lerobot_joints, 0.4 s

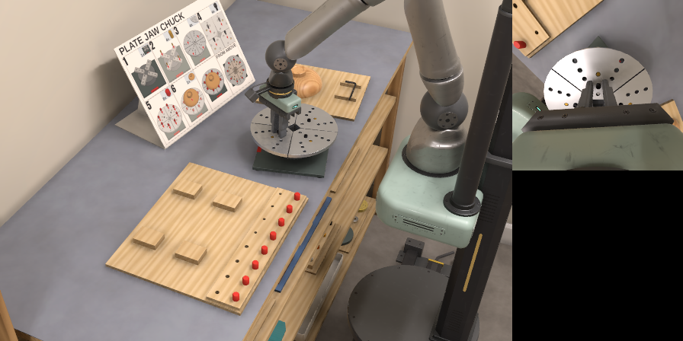R joints -23 14 -1 121 0 45 137, 422 150 99, 0 -1 -100, 91 -43 0, 17. Torso joints 479. Base. Camera -141 1509 1205, 32 -69 -65, -91 -42 0
{"j1.pos": -22.9, "j2.pos": 13.9, "j3.pos": -1.4, "j4.pos": 120.9, "j5.pos": 0.0, "j6.pos": 45.2, "j7.pos": 136.6, "grip.pos": 15, "t1.pos": 479.4, "forward.pos": 0.0, "left.pos": 0.0, "turn_left.pos": 0.0}

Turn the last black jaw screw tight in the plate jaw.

{"j1.pos": -12.8, "j2.pos": 14.0, "j3.pos": 9.5, "j4.pos": 120.9, "j5.pos": -3.2, "j6.pos": 45.2, "j7.pos": 91.1, "grip.pos": 15, "t1.pos": 479.3, "forward.pos": 0.0, "left.pos": 0.1, "turn_left.pos": 0.0}
